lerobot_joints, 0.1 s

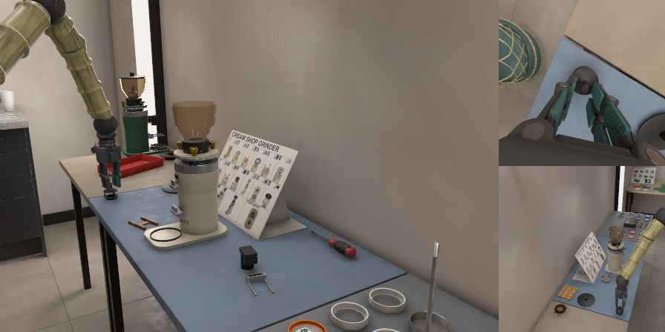R joints 132 -17 17 101 -4 -29 124, 699 53 69, 0 0 -100, 99 -13 0, 29. Torso joints 606. Base. Camera -242 -1423 594, 74 62 -27, 64 -77 -1
{"j1.pos": 132.3, "j2.pos": -16.5, "j3.pos": 16.9, "j4.pos": 101.0, "j5.pos": -4.0, "j6.pos": -29.4, "j7.pos": 124.2, "grip.pos": 26, "t1.pos": 606.2, "forward.pos": 0.0, "left.pos": 0.0, "turn_left.pos": 0.0}

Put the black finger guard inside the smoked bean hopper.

{"j1.pos": 132.1, "j2.pos": -16.6, "j3.pos": 16.8, "j4.pos": 100.9, "j5.pos": -4.0, "j6.pos": -29.1, "j7.pos": 124.1, "grip.pos": 26, "t1.pos": 606.2, "forward.pos": 0.0, "left.pos": 0.0, "turn_left.pos": 0.0}
